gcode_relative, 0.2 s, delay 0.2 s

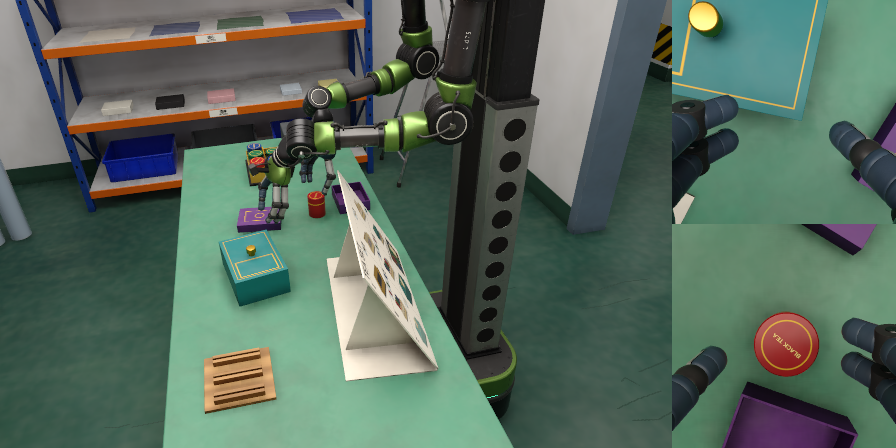R 388 -69 106, 28 10 -95, 42 -90 3, 71, tips 0 -45 146, 12 43 146, -12 44 146. L 545 100 139, 36 11 -93, 29 -96 0, 57, tips 0 38 146, 12 -36 146, -12 -36 146. Base. Camera 592 1314 867, -15 -82 -54, -98 21 -5

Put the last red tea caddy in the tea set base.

T1 G91 G1 X0.4 Y0.0 Z-15.8 A0.0 B0.0 C0.0 S71.7
T2 G91 G1 X0.0 Y0.0 Z0.0 A0.0 B0.0 C0.0 S56.7
